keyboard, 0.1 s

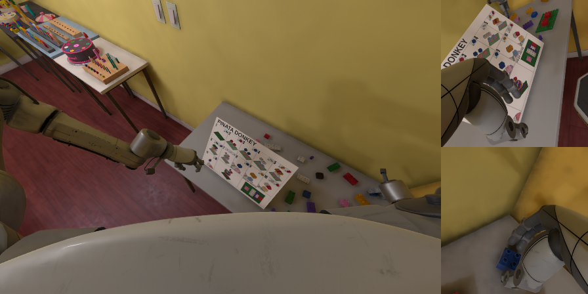R 802 823 202, 4 97 22, 99 0 -17, 44, tips 14 20 134, 26 81 136, 7 81 135, -10 44 71. L -134 654 264, 0 100 0, -100 0 -7, 42, tips 14 -22 134, 26 -80 135, 7 -80 135, -11 -43 71. Base. Camera 851, 0 87 50, 100 0 0

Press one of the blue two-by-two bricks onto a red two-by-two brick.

R> x1
